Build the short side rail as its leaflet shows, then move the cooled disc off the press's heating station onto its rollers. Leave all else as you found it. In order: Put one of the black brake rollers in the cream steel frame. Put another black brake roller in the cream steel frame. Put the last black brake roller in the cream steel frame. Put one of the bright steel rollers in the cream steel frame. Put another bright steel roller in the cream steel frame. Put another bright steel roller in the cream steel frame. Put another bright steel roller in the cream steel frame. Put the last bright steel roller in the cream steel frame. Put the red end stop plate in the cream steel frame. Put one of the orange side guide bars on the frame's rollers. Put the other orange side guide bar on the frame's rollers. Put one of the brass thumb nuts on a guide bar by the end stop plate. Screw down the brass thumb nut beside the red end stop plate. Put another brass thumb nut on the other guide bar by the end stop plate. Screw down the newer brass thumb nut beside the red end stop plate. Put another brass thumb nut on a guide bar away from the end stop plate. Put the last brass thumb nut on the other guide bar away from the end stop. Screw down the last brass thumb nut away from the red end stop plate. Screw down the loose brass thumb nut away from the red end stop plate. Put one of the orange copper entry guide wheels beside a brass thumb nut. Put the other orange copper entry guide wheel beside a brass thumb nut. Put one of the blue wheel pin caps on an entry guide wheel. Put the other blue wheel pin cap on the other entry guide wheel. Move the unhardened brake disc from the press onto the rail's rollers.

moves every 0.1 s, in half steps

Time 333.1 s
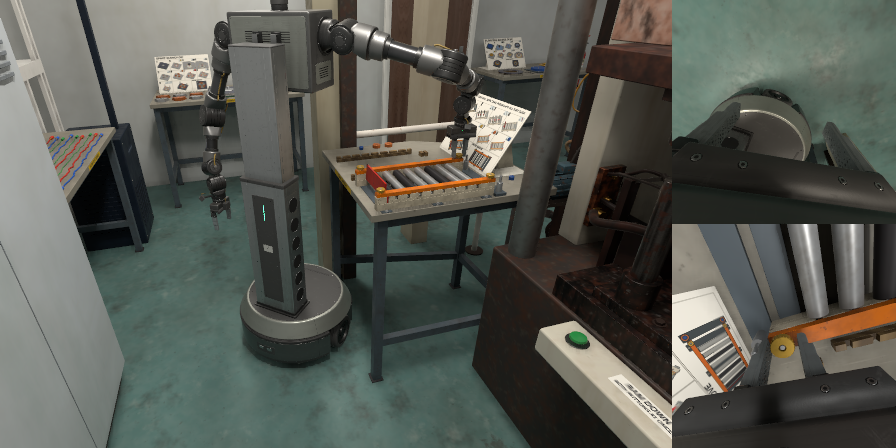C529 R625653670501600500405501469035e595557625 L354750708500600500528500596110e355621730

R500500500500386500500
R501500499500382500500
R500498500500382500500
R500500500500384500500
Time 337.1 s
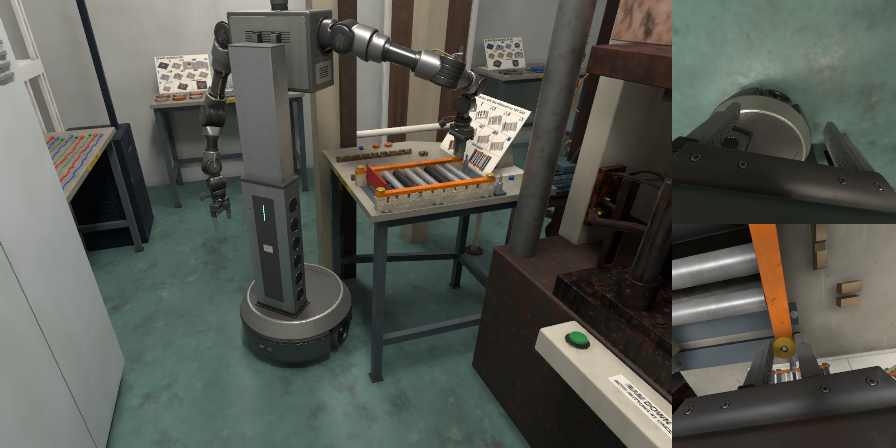C529 R625654671500600500467500595029e593562625 L354750708500600500528500596110e355621730

R503498500500450500510
R504498502500402500506
R504500502500378500500
R501500501500376500500
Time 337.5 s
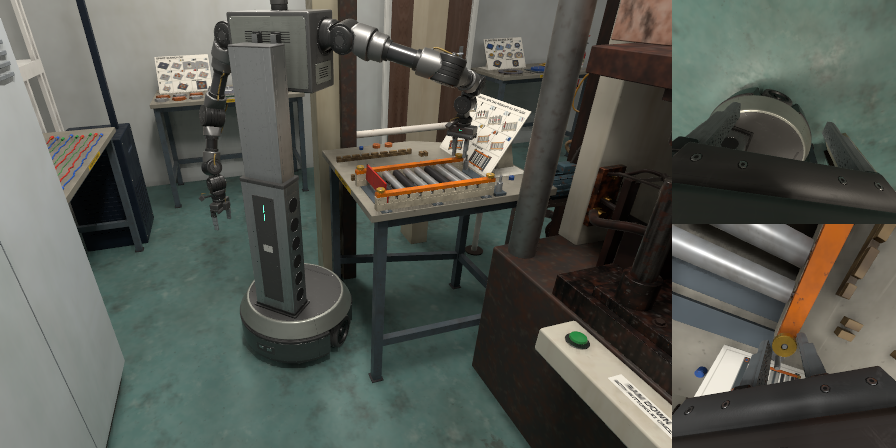C529 R626653671500600500416500554035e594560625 L354750708500600500528500596110e355621730

R500502500500378500500
R499500499500394500465
R499500499500474500500
R501498499500564500500
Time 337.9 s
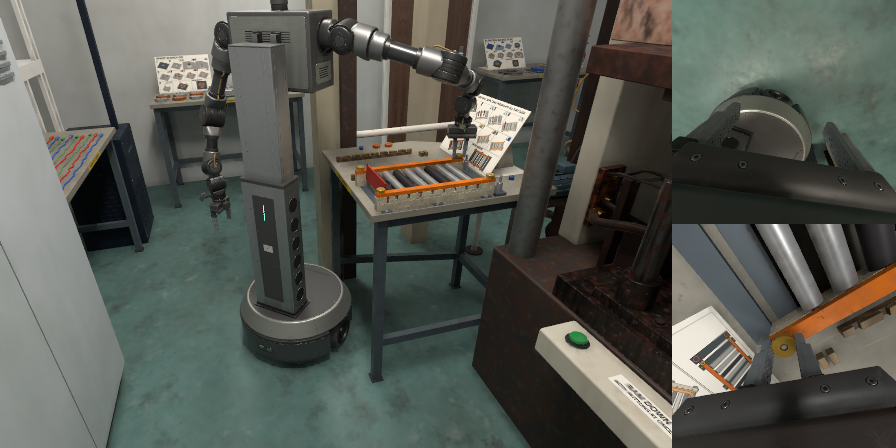C529 R625654671500600500401500514029e595558626 L354750708500600500528500596110e355621730

R500498500500614500500
R500498500500624500500
R500498500500622500500
R500498500500614500500
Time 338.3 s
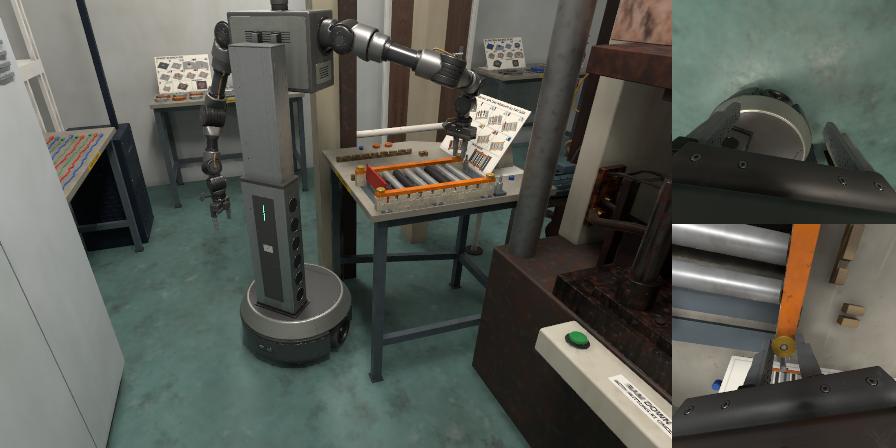C529 R625654671500600500446500584029e594561625 L354750708500600500528500596110e355621730

R500498500500574500500
R500498500500528500500
hold
hold
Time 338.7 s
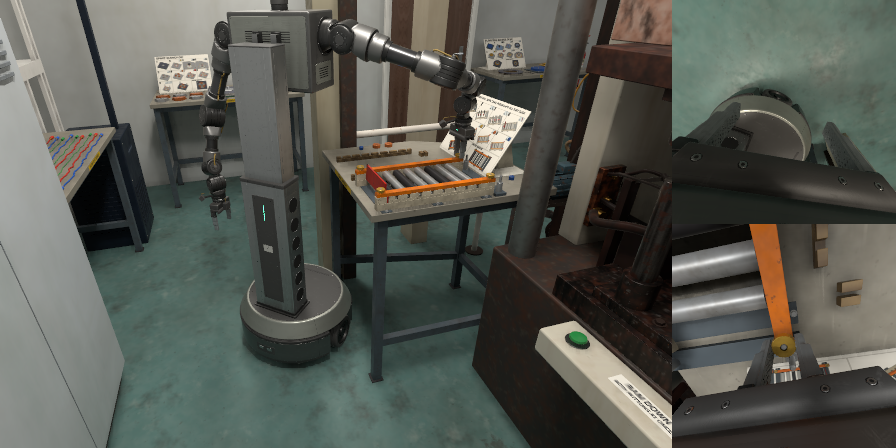C529 R625654671500600500467500594029e593562625 L354750708500600500528500596110e355621730

R499498499500452500510
R499498499500402500506
R499498499500380500500
R500500500500376500500
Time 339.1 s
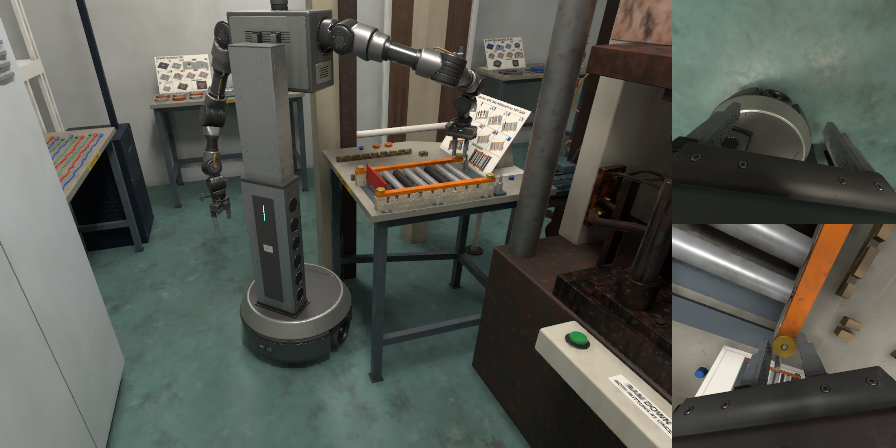C529 R625653671500600500416500554035e594560625 L354750708500600500528500596110e355621730

R497500500500376500500
R500500500500394500465
R500500500500470500500
R499500501500556500500
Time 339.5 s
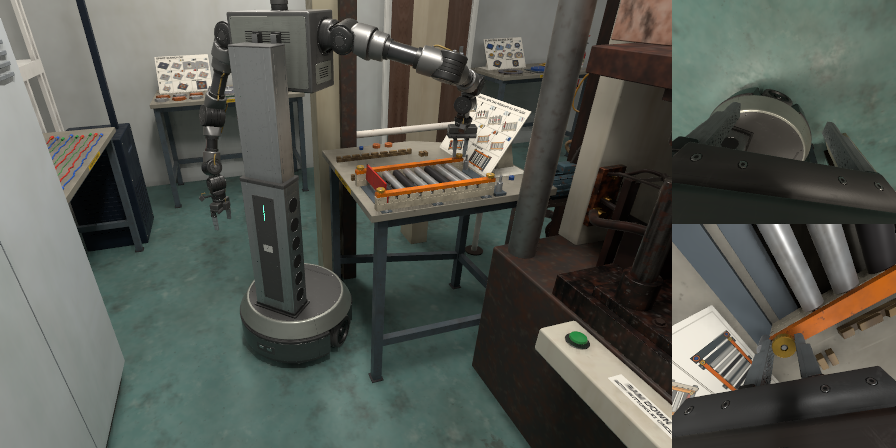C529 R625653671500600500401500512028e595558625 L354750708500600500528500596110e355621730

R499500501500606500500
R500500500500616500500
R500500500500616500500
R500500500500606500500
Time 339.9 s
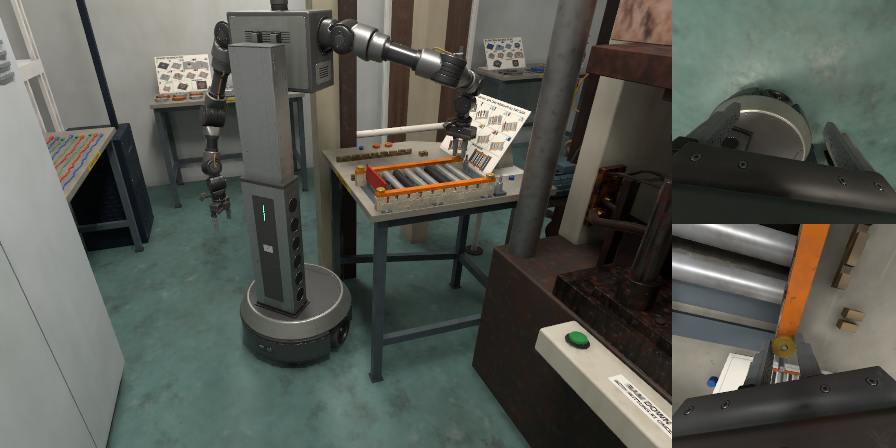C529 R625653671500600500440500580028e594560625 L354750708500600500528500596110e355621730

R500500500500568500500
R500500500500528500500
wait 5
R500502500
hold
hold
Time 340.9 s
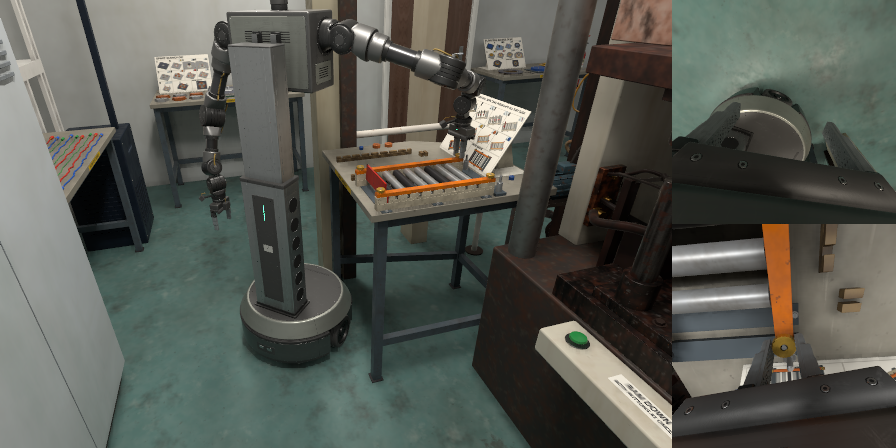C529 R625654671500600500458500591028e594561625 L354750708500600500528500596110e355621730

R500502500500452500510
R501504501500402500506
R501504501500378500500
R501500501500376500500
